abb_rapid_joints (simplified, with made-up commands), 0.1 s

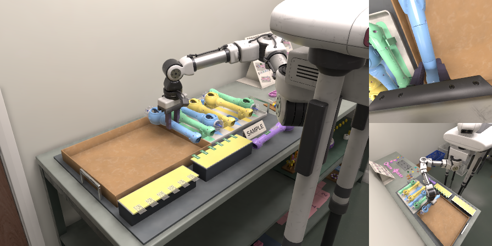R joints 48 102 -96 114 95 -79 63, 703 61 89, 7 -2 -100, -3 100 -2, 29. Torso joints 666. Base. Camera -133 776 663, 65 -61 -46, -68 -73 0
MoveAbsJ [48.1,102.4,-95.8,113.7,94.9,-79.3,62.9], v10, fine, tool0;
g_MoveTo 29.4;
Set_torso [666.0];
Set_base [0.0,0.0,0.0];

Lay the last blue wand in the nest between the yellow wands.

MoveAbsJ [51.8,103.9,-91.1,112.6,99.1,-81.9,46.4], v400, fine, tool0;
g_MoveTo 18.0;
Set_torso [666.8];
Set_base [-0.2,0.1,0.0];
